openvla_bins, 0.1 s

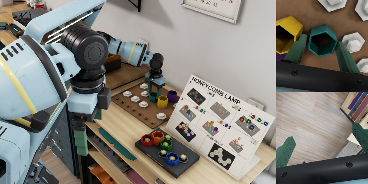R -107 88 631, -4 83 56, 15 -55 83, 110. L 91 12 1577, -4 83 55, -69 -42 59, 56. Base. Camera 927, 4 -83 -55

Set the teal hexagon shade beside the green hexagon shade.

128 128 128 128 128 128 255 128 128 128 128 128 128 119 128 128 128
